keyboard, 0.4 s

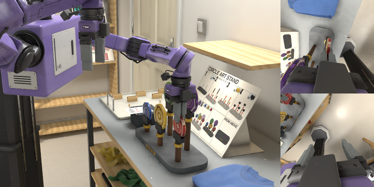R -134 236 1047, 0 100 0, -23 0 -97, 94. L 137 471 1201, 0 100 0, -93 0 -38, 9. Base. Camera 665, 0 30 95, 100 0 0

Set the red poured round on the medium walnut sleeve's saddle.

L> f3 x9
